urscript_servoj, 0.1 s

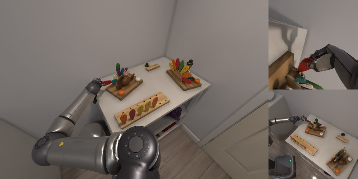R joints 78 -13 -85 102 143 -28 -109, 408 -582 953, -30 -75 -59, 91 -42 6, 1, tips 13 31 104, 19 45 105, 5 45 105, -8 37 46. Torso joints 779. Base. Head -78 45. Camera 68 -81 1455, 15 -69 -71, -98 -21 0
servoj([1.3629, -0.2252, -1.4863, 1.7828, 2.5045, -0.4921, -1.9041])
rq_move(252)
set_thumb([0.013, 0.031, 0.104])
set_index([0.019, 0.045, 0.105])
set_middle([0.005, 0.045, 0.105])
set_ring([-0.008, 0.037, 0.046])
set_torso([0.779])
set_base([0.000, 0.000, 0.0000])
set_head([-1.3571, 0.7849])

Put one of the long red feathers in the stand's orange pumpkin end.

servoj([1.3550, -0.2153, -1.4894, 1.7780, 2.5137, -0.4991, -1.9078])
rq_move(253)
set_thumb([0.016, 0.046, 0.099])
set_index([0.018, 0.036, 0.102])
set_middle([0.005, 0.040, 0.102])
